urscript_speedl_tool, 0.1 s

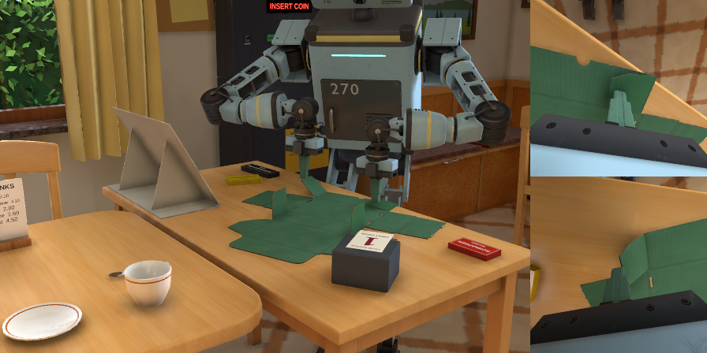R 117 479 1811, -2 100 1, 82 2 -57, 0. L 319 518 1671, 0 100 -1, 83 -1 -56, 0. Base. Camera 541, 0 26 97, 100 1 0

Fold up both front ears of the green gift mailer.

speedl(in_tool([0.006, 0.132, -0.043, 0.00, 0.00, 0.00]), a=5) # right
rq_move(255) # right
speedl(in_tool([0.000, 0.000, 0.000, 0.00, 0.00, 0.00]), a=5) # left
rq_move(254) # left
set_base([0.000, 0.000, 0.00])
